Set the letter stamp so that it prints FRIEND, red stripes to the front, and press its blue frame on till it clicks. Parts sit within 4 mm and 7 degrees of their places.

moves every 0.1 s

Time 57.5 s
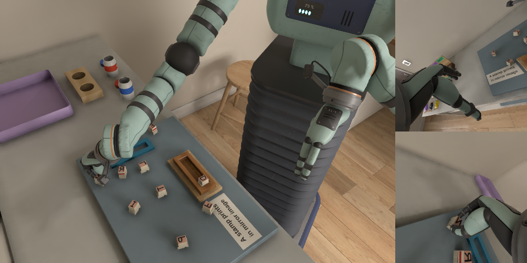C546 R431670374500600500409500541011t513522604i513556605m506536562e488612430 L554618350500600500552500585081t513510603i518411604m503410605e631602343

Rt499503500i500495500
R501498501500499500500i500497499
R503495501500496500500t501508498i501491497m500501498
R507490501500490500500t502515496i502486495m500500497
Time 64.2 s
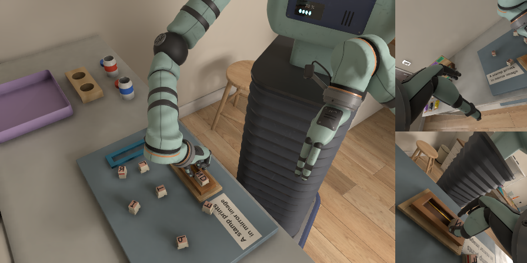C546 R498663377500600500585500553018t514518604i514561606m506537556e481606431 L554618350500600500552500585081t513510603i518411604m503410605e631602343

R474481537500527500500t498496500m500499506
R466486548500535499500m499500505
R462493553500540499500e479502579
R461497554500541499500
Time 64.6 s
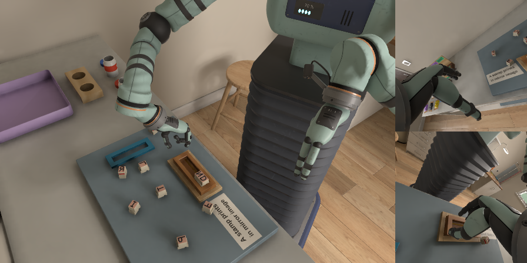C546 R485659394500600500600500510021t513515604i513563606m505536561e468606460 L554618350500600500552500585081t513510603i518411604m503410605e631602343

R461499554501541499500
R462501552501541500500
R463504549500539500500m500500501
R471510539500530500500
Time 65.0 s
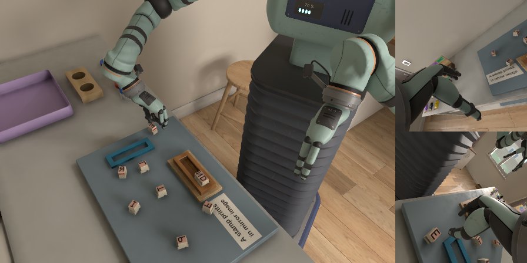C546 R467660417501600500587499450021t513515604i513563606m505536562e468601493 L554618350500600500552500585081t513510603i518411604m503410605e631602343

R481515528500520500500
R491512514500510500500
R498506504
R501501500501501501500
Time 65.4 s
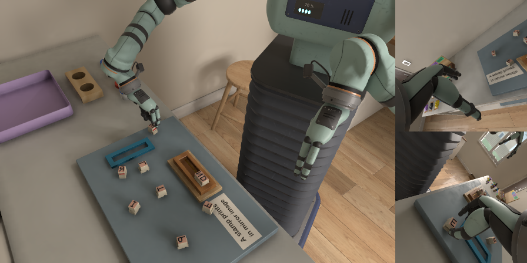C546 R462665424501600500576499435021t513515604i513563606m505536562e471602500 L554618350500600500552500585081t513510603i518411604m503410605e631602343

hold
R502498500500500500500
hold
hold
hold
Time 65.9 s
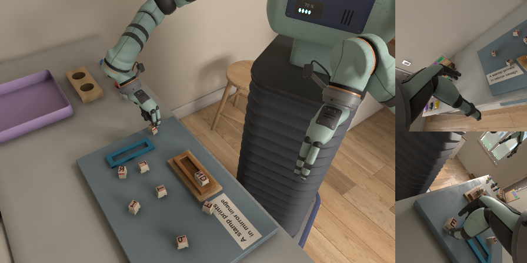C546 R462665424501600500575500434021t513515604i513563606m505536562e471602500 L554618350500600500552500585081t513510603i518411604m503410605e631602343

hold
hold
hold
R502498499
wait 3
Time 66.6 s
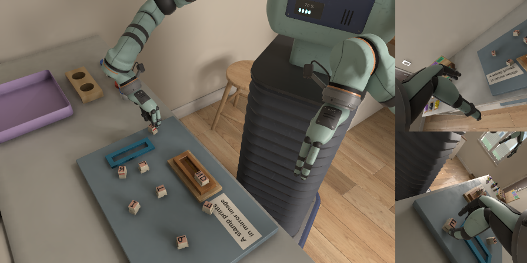C546 R462665424501600500575500434021t513515604i513563606m505536562e471602500 L554618350500600500552500585081t513510603i518411604m503410605e631602343

R501501501t500505500i500494500
R501504501500499501500
R502507501t500505500i500494500
R502509500t500504500i500494500
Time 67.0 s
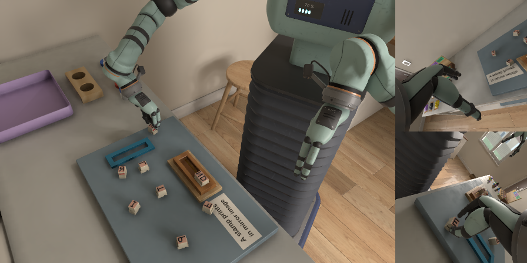C546 R462668424500600500576500435015t513520604i513558606m505536562e471603500 L554618350500600500552500585081t513510603i518411604m503410605e631602343

R501507500t500504500i500494500
R501503500t500504500i500494500
Rt500504500i500493500
Rt500503499i500495498
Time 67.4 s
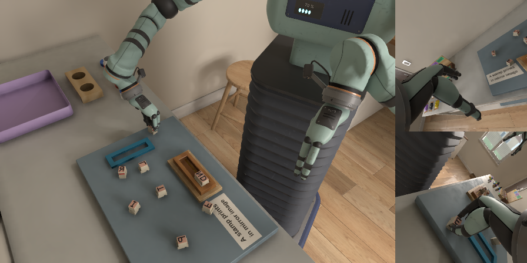C546 R462670424500600500576500435009t513522605i513552606m505536562e472604499 L554618350500600500552500585081t513510603i518411604m503410605e631602343

R501499501t500509497i501490496m500500498
R501499501t501516495i503485494m500500497
R502495499500499500500t502517495i503485494
R505489496500496500500t502517495m500500497
